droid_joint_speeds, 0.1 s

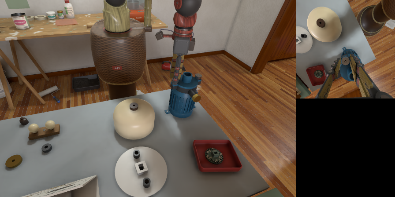R joints -29 19 31 84 1 46 -51, 556 291 200, -1 0 -100, -98 19 1, 33. Torso joints 261. Base. Camera 1147 142 583, -76 5 -64, 4 100 3

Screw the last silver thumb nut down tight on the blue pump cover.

[-0.01, -0.02, 0.01, 0.01, -0.03, -0.02, -2.12, 0.75, 0.000, 0.000, 0.000, 0.00]
